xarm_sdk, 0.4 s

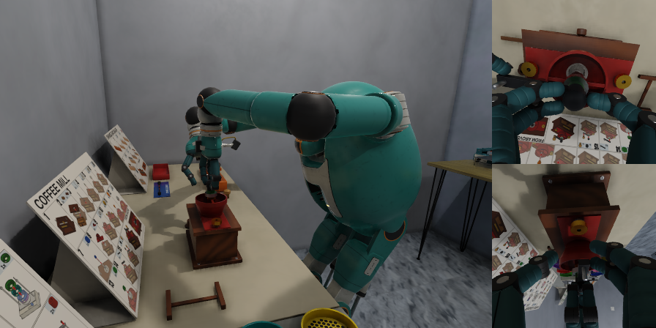R 516 2 176, 1 61 -79, -100 0 0, 38, tips 0 -28 145, 12 27 146, -12 27 146. L 507 101 186, 1 -5 -100, -7 100 -5, 24, tips 0 23 130, 12 -18 130, -12 -18 130. Base. Camera 632 866 442, -28 -93 -24, -96 28 2
right.set_servo_cartesian([515.8, 1.7, 175.9, -179.7, 37.9, -89.9])
right.set_gripper_position(254)
right.move_thumb(0.0, -28.1, 145.5)
right.move_index(11.5, 26.6, 146.4)
right.move_middle(-11.5, 26.7, 146.2)
left.set_servo_cartesian([506.5, 100.8, 186.4, -177.3, 0.3, -175.8])
left.set_gripper_position(159)
left.move_thumb(0.0, 22.5, 129.7)
left.move_index(11.5, -18.1, 130.4)
left.move_middle(-11.5, -18.1, 130.3)
base.move(0.0, 0.0, 0.0)

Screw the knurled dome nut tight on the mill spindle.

right.set_gripper_position(252)
right.move_thumb(0.0, -27.6, 145.3)
right.move_index(11.5, 26.5, 146.3)
right.move_middle(-11.5, 26.3, 146.2)
left.set_gripper_position(22)
left.move_thumb(0.0, 19.9, 129.3)
left.move_index(11.5, -11.6, 130.4)
left.move_middle(-11.5, -11.7, 130.4)
base.move(0.0, 0.1, 0.0)
